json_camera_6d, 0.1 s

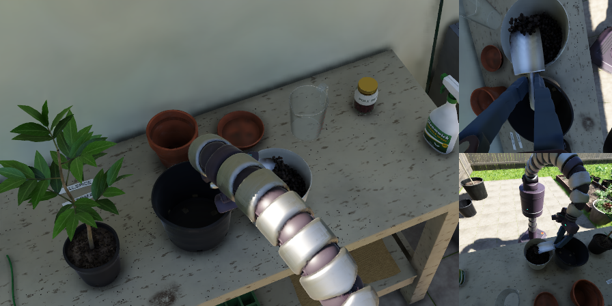R 9 82 1870, 22 29 93, 33 88 -35, 17. Camera 2659, -3 -59 -81
{"arm": {"position": [0.009, 0.082, 1.870], "rotation": [0.916, -0.387, -0.101, 0.331, 0.876, -0.351], "gripper": 0.017}}

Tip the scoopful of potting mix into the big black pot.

{"arm": {"position": [-0.003, 0.099, 1.853], "rotation": [0.848, -0.519, -0.110, 0.457, 0.819, -0.347], "gripper": 0.000}}
